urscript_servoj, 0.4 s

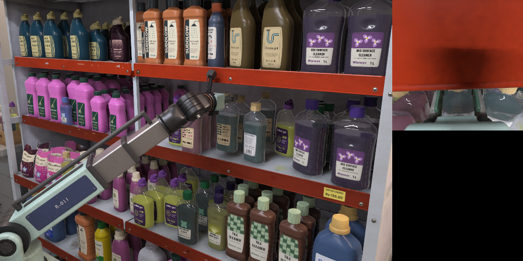R joints 42 123 100 100 58 -51 -45, 689 -367 1321, 100 -1 0, -1 -100 0, 33. Torso joints 467. Base. Camera -413 -1030 1530, 78 57 -25, 59 -81 0
servoj([0.7279, 2.1551, 0.100, 0.100, 1.0125, -0.8939, -0.7847])
rq_move(168)
set_torso([0.467])
set_base([0.000, 0.000, 0.0000])

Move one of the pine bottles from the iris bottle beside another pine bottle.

servoj([0.6315, 2.1144, 0.113, 0.113, 0.9519, -0.8052, -0.7720])
rq_move(254)
